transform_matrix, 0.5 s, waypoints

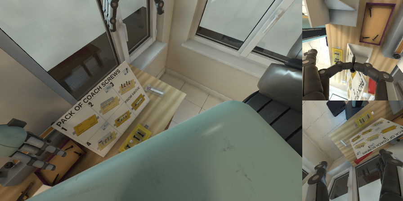R 459 -151 534, 1 0 -100, 0 100 0, 126, tips 0 -75 145, 23 74 147, 0 74 147, -23 74 147. L 334 268 262, -14 -24 -96, 83 50 -25, 2, tips 0 12 129, 23 -90 139, 0 -8 130, -23 -95 136. Camera 113 -26 708, 44 -22 -87, -44 -90 0
right matrix: -1.000 0.001 0.008 0.459 0.001 1.000 0.001 -0.151 -0.008 0.001 -1.000 0.534; gripper: 0.126; thumb: 0.000 -0.075 0.145; index: 0.023 0.074 0.147; middle: 0.000 0.074 0.147; ring: -0.023 0.074 0.147
left matrix: -0.541 0.829 -0.144 0.334 0.832 0.502 -0.236 0.268 -0.123 -0.247 -0.961 0.262; gripper: 0.002; thumb: 0.000 0.012 0.129; index: 0.023 -0.090 0.139; middle: 0.000 -0.008 0.130; ring: -0.023 -0.095 0.136

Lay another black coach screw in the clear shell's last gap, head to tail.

right matrix: -1.000 0.001 0.008 0.459 0.001 1.000 0.003 -0.152 -0.008 0.003 -1.000 0.533
left matrix: 0.004 0.986 -0.165 0.314 0.989 -0.028 -0.142 0.136 -0.145 -0.163 -0.976 0.245; gripper: 0.000; thumb: 0.000 0.010 0.128; index: 0.023 -0.090 0.138; middle: 0.000 -0.005 0.129
